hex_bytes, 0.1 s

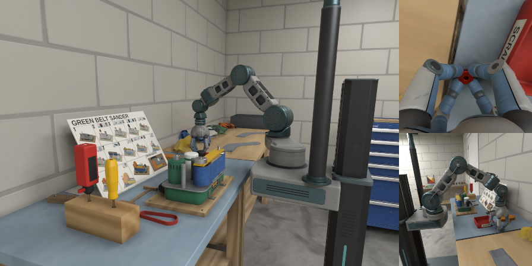R 5 349 1409, 0 100 -1, -78 0 -62, 20, tips 0 -19 156, 20 0 157, 0 20 157, -19 0 157. Base. Camera 370, 0 17 99, 100 -1 0

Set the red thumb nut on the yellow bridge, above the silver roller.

800800800800800800F8B8007F680C80580080D800800800800800800800800800
